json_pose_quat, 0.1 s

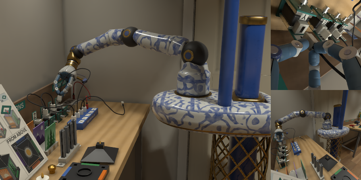R 686 -41 114, 9 72 -69, -8 69 72, 9, tips 0 -21 147, 7 1 144, -8 1 144. Base. Camera 66 1374 510, 17 -95 -25, -98 -18 0
{"arm": {"position": [0.686, -0.041, 0.114], "rotation": [0.057, -0.018, 0.918, 0.392], "gripper": 0.009, "thumb": [0.000, -0.021, 0.147], "index": [0.007, 0.001, 0.144], "middle": [-0.008, 0.001, 0.144]}, "base": [0.000, 0.000, 0.000]}

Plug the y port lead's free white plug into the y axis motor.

{"arm": {"position": [0.685, -0.041, 0.114], "rotation": [0.056, -0.017, 0.919, 0.391], "gripper": 0.000, "index": [-0.005, -0.001, 0.138], "middle": [0.003, 0.001, 0.139]}}
